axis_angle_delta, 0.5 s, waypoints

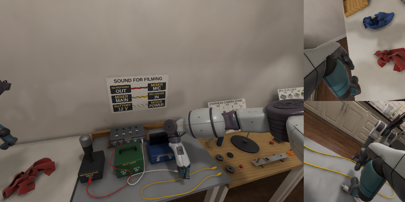R 583 -276 44, -1 0 -100, -100 7 1, 11, tips 24 36 133, 26 80 135, 9 54 93. L 612 417 337, 7 -25 -97, 24 -93 26, 10, tips 24 -36 133, 26 -80 136, 8 -54 93. Base. Head -14 24. Camera 202 -22 665, 89 -21 -41, -23 -97 0

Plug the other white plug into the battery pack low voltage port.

right position: 3.8 1.8 -1.0; rotation: -0.03 -0.15 -0.99 20.5; gripper: 1.0; thumb: 0.0 0.0 0.0; index: 0.0 0.0 0.0; middle: 0.0 0.0 0.0
left position: 0.0 0.0 0.0; gripper: 1.1; thumb: 0.0 0.0 0.0; index: 0.0 0.0 0.0; middle: 0.0 -0.1 0.0
base: 0.0 0.0 0.0
